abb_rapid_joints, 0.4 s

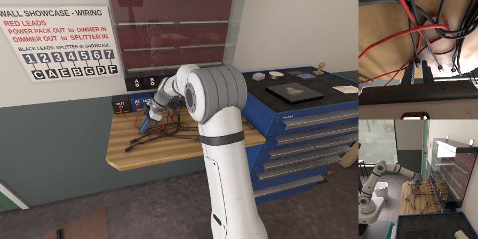R joints -12 28 90 39 67 -106, 587 244 18, -11 57 -82, -98 -19 0, 16. Torso joints 283. Base. Camera 10 140 480, 80 -9 -59, -11 -99 0
MoveAbsJ [-12.0,27.6,90.4,39.1,66.7,-106.3], vmax, fine, tool0;
g_MoveTo 16.3;
Set_torso [283.2];
Set_base [0.0,0.0,0.0];

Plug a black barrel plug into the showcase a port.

MoveAbsJ [-12.1,28.1,90.3,38.8,66.6,-106.2], vmax, fine, tool0;
g_MoveTo 0.5;
Set_base [-0.1,0.0,0.0];
